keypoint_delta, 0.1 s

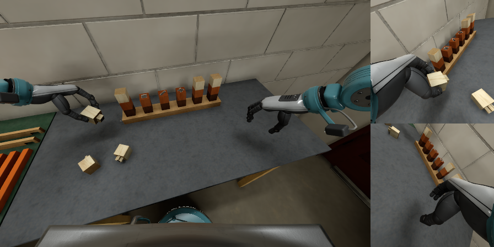R 259 337 255, 0 100 1, -72 0 69, 59, tips 15 10 124, 21 84 125, 4 84 125. L -325 313 285, 34 94 -7, -23 1 -97, 34, tips 15 -22 124, 21 -71 125, 4 -71 125. Base. Camera 459, 0 79 61, 100 0 0

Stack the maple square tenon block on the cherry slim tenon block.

R500500500t500500500i500500500m500500500 L563460511436514526444514492t502474493i499517495m500509497 B500500500
